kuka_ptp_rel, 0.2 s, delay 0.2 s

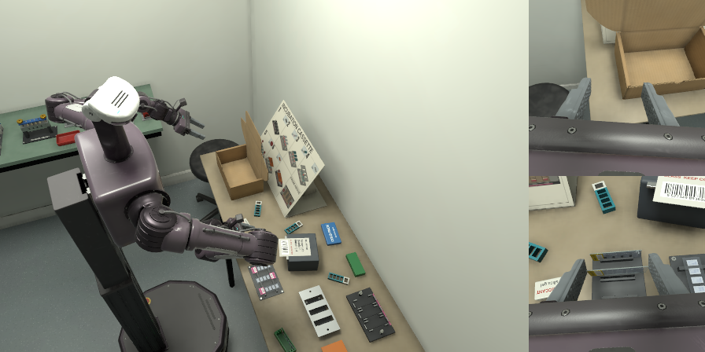R joints 66 24 -144 113 84 -86 -119, 406 -111 917, 76 -10 -64, -13 -99 0, 75. L joints 105 124 -124 126 -31 1 -116, 409 400 1049, 72 -26 -64, -34 -94 0, 61. Torso joints 846. Base. Camera 42 -898 2236, 31 59 -75, 89 -46 0

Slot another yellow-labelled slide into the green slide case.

R: PTP_REL {A1 -3.23, A2 14.83, A3 1.91, A4 4.01, A5 -8.61, A6 14.21, A7 -0.78}
R: GRIP(71.6)
L: PTP_REL {A1 0.00, A2 -0.02, A3 -0.02, A4 -0.12, A5 0.02, A6 0.11, A7 -0.03}
